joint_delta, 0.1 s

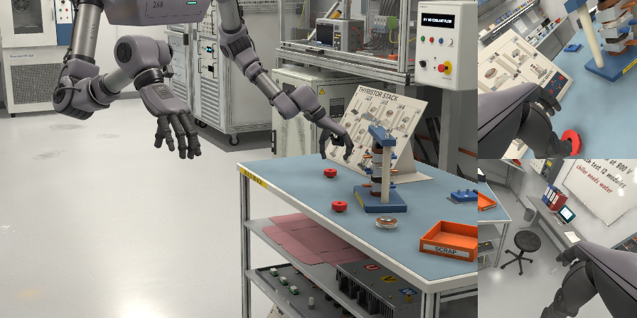R joints 7 24 114 21 -83 10, 502 -367 313, 0 0 -100, 100 0 0, 96, tips 15 -12 123, 26 105 124, 5 106 125, -16 106 122, -40 102 103. L joints -37 35 92 -12 -34 76, 246 530 81, 0 0 -100, -76 -65 0, 55, tips 15 -12 124, 24 -82 125, 5 -81 125, -11 -40 66, -27 -38 59. Torso joints 711. Base. Camera 1616 -1283 657, -69 68 -25, 71 71 -1

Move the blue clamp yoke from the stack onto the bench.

R500500500499500500500 L500548588558410490501t500501500i500500500m500499500r500500500l500500500 B500500500
